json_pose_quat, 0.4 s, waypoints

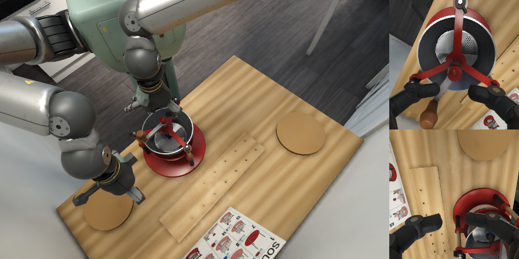R 515 -169 286, 0 0 -100, -92 -38 0, 26, tips 0 -23 129, 23 103 129, 0 21 131, -23 102 129. L 338 -28 280, -3 -3 -100, 63 77 -4, 32, tips 0 26 129, 23 -98 133, 0 -24 131, -23 -103 129. Base. Camera 707 -19 873, -42 10 -90, 37 93 -7
{"right": {"position": [0.515, -0.169, 0.286], "rotation": [0.001, 0.832, -0.555, 0.000], "gripper": 0.026, "thumb": [0.000, -0.023, 0.129], "index": [0.023, 0.103, 0.129], "middle": [0.000, 0.021, 0.131], "ring": [-0.023, 0.102, 0.129]}, "left": {"position": [0.338, -0.028, 0.280], "rotation": [0.006, -0.335, -0.942, 0.021], "gripper": 0.032, "thumb": [0.000, 0.026, 0.129], "index": [0.023, -0.098, 0.133], "middle": [0.000, -0.024, 0.131], "ring": [-0.023, -0.103, 0.129]}, "base": [0.000, 0.000, 0.000]}

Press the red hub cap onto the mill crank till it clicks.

{"right": {"position": [0.515, -0.170, 0.286]}, "left": {"position": [0.337, -0.029, 0.326], "rotation": [0.007, -0.336, -0.942, 0.020], "index": [0.023, -0.103, 0.129], "ring": [-0.023, -0.102, 0.130]}}
